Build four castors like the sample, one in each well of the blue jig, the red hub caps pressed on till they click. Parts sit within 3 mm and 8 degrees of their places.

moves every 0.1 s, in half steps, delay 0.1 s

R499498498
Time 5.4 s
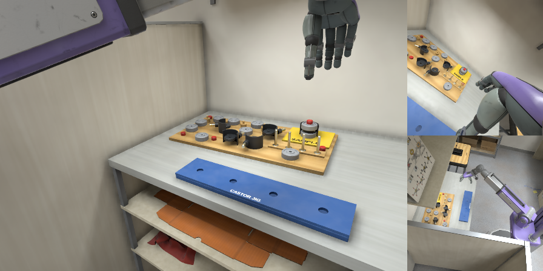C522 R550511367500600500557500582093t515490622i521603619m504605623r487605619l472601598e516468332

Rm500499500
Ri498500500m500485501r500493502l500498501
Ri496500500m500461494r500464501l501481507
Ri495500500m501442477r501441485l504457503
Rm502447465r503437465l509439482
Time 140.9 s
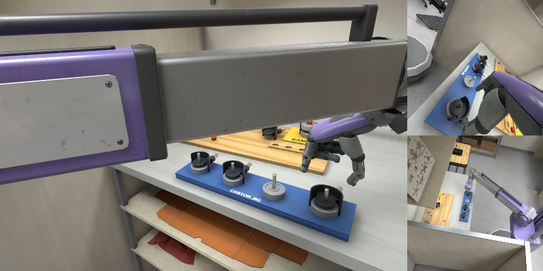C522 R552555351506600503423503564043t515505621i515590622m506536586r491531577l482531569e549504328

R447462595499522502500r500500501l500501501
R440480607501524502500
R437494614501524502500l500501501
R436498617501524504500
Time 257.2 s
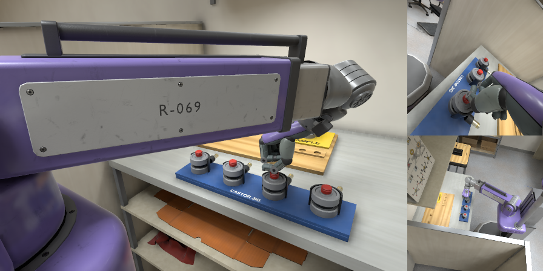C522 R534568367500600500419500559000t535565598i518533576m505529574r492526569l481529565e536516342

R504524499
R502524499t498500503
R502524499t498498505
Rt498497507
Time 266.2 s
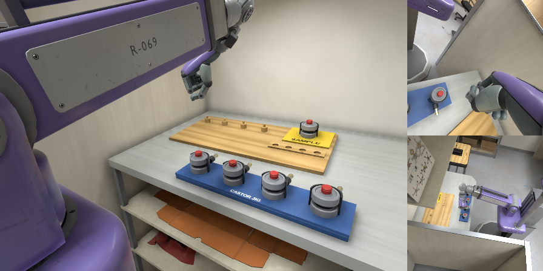C522 R494531406512598516401510511000t535565601i517533577m505529574r492526569l481529565e501484378

hold
R501498498
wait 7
Rt500499501i501500504m500500501
Rt499489507i502505522m500503511r499500506l501500501
Rt493463520i504531543m500524537r498506526l499503515
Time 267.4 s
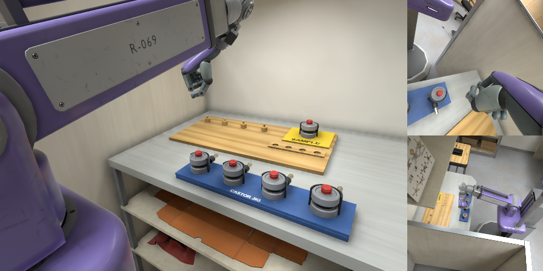C522 R494531406512598516401510511000t535564602i517533579m505529575r492526569l481529565e502483378

Rt486442521i504553541m499551547r496536550l495522535
R501498498t488442513i503555524m499569536r496569546l490554538
Rt488462504i499541504m499549516r498567527l490566521
Rt491476498i499523497l495550503
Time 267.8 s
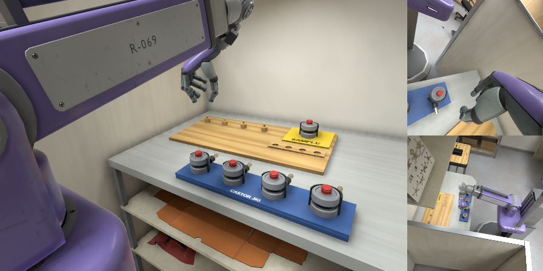C522 R494531406512598516401510511062t523507624i522584623m504584624r488570622l474560604e502483378

Ri499515496m500513498l500524494
Rm500509499r500511497l501510495
Rl501506497
Rm500503500
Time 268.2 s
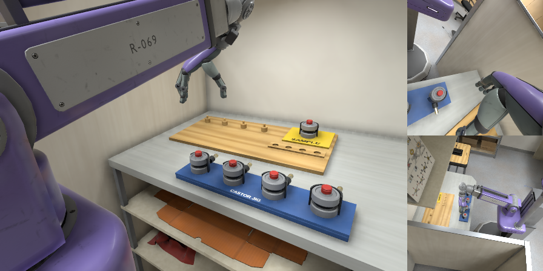C522 R494531406512598516401510511093t516491622i521602619m504602623r488600621l472597600e502483378

hold
hold
hold
hold
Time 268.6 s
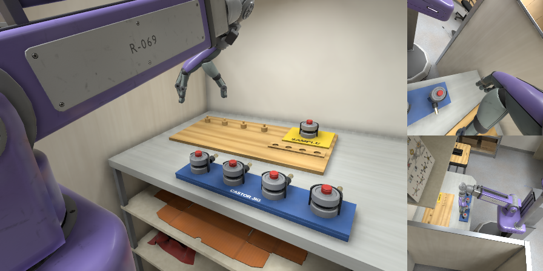C522 R494531406512598516401510511093t515491622i521604619m504605623r488605620l472602598e502483378

hold
hold
hold
hold
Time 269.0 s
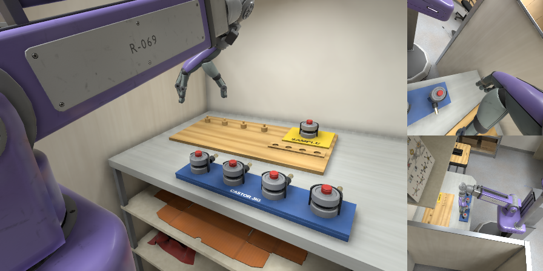C522 R494531406512598516401510511093t515491622i521604619m504605623r488605620l472602598e502483378

done
